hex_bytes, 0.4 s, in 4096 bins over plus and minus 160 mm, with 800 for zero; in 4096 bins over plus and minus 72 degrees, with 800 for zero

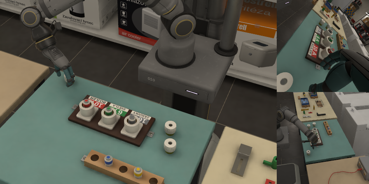R -237 851 949, 0 100 0, 68 0 -73, 48, tips 12 9 104, 18 69 105, 4 69 105. Base. Camera 1775, 0 69 72, 100 0 0

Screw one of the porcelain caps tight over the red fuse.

9C364F88480080080068A800800800800800800800800800800800800
